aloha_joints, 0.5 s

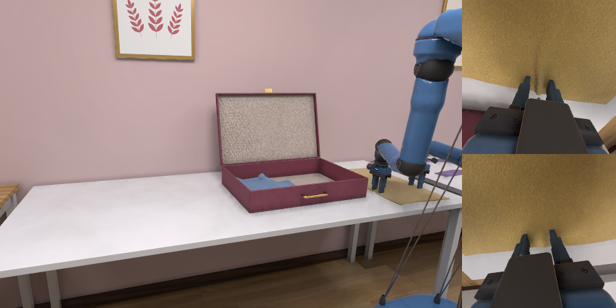R joints -3 -4 101 0 -97 -88, 410 -199 16, 0 0 -100, 100 1 0, 43. L joints -26 2 95 0 -97 -63, 408 52 16, 0 0 -100, -100 -1 0, 35. Torso joints 716. Base. Camera -765 1233 566, 92 -30 -25, -31 -95 2
[-0.461, 0.031, 1.657, 0.003, -1.689, -1.103, 0.37, -0.049, -0.070, 1.767, -0.001, -1.699, -1.529, 0.46, 0.716, 0.000, 0.000, 0.000]

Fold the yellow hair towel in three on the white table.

[-0.450, 0.050, 1.626, 0.003, -1.677, -1.115, 0.22, -0.048, -0.050, 1.737, -0.001, -1.688, -1.530, 0.28, 0.715, 0.000, 0.000, 0.000]
